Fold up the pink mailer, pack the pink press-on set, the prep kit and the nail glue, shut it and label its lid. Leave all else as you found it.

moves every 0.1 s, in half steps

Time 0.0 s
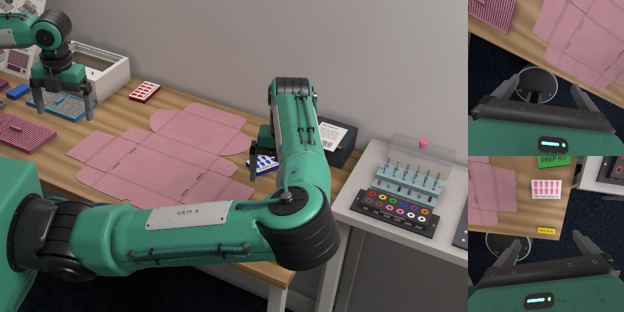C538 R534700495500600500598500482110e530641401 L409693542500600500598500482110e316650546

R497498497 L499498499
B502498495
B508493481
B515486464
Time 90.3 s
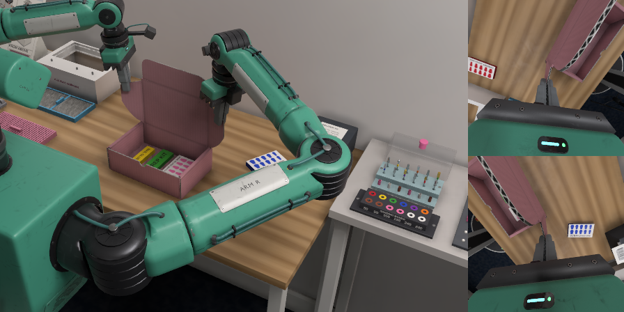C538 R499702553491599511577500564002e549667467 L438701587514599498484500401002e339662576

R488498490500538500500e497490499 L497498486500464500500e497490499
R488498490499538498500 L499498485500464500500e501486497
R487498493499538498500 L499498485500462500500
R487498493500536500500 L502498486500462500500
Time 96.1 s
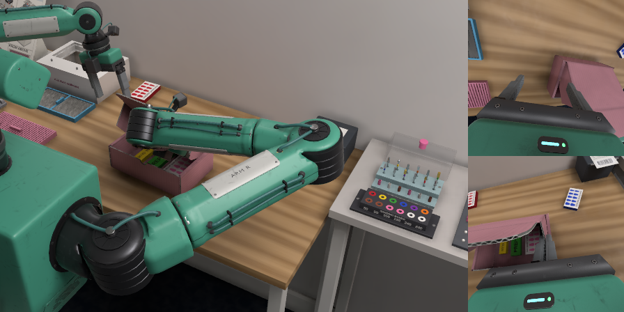C538 R481713541536570562587499450002e545660471 L429709589523596482583471452090e327663575

L568518483471504504500e586518518
L582518462473502500500e586518514
L585520447475502499500e584524510
L574524443478502498500e569532507
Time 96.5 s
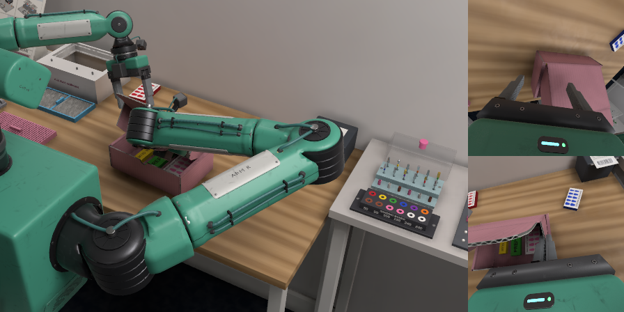C538 R481713541536570562587499450002e545660471 L446713582520590460582463457090e345667578

L555530449483500498500e552532505
L527534461490500498500
L502530478
L494518489
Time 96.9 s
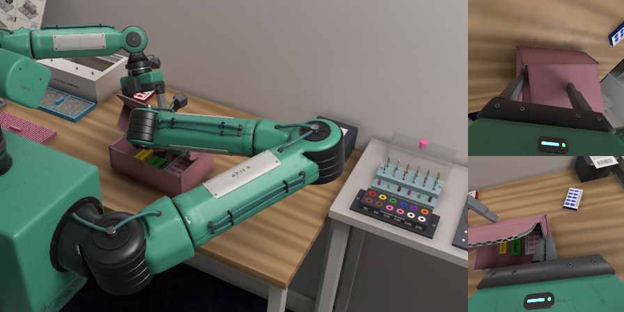C538 R481713540536570562587499450002e545660471 L454719575521586453582458460090e351672578

hold
hold
hold
R500500500502500499540
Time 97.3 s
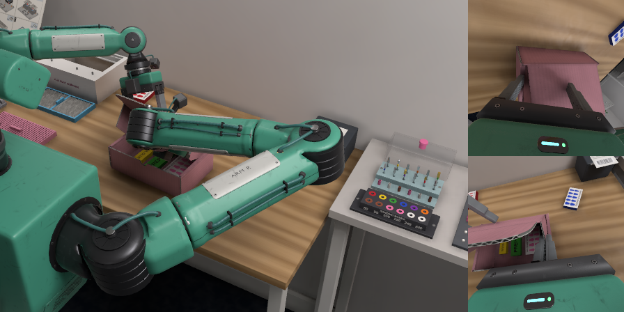C538 R481713540536570562587500450002e546660471 L453719575522586453582458460090e351672578

R500500500502500499540
R500498500501500502532
hold
R500498500500500500500
hold
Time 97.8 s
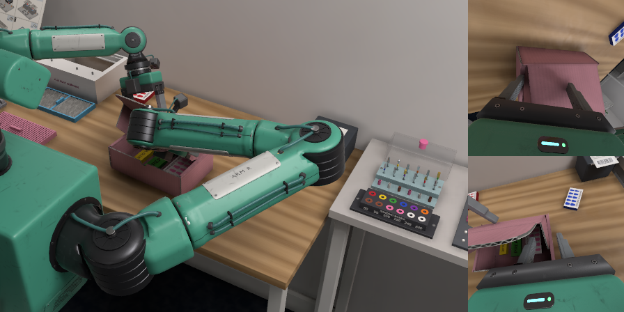C538 R481713540535570562587500450044e546661471 L453719575521586453582458460090e351672578

L495514496
hold
R495488491498500501500
R489468479496502502500
R486450469493502504500
